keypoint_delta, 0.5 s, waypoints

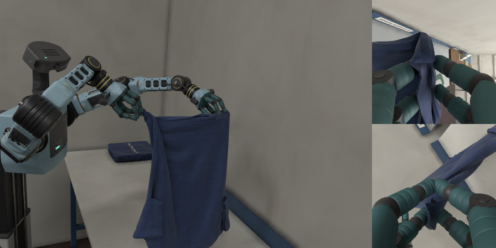R -149 296 1123, 76 65 5, -63 71 31, 0, tips 19 -4 131, 19 5 132, -19 7 131, -19 -9 133. L 163 300 1251, 75 38 -55, 16 -90 -40, 0, tips 19 5 131, 19 -11 133, -19 -8 132, -19 5 131. Base. Camera 1750, 2 27 96, 100 -9 0

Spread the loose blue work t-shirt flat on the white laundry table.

R505495493497504512496505500t500526483i500461469m500462471r500541470 L500500500500500500500500500t500472482i500542469m500539470r500464472
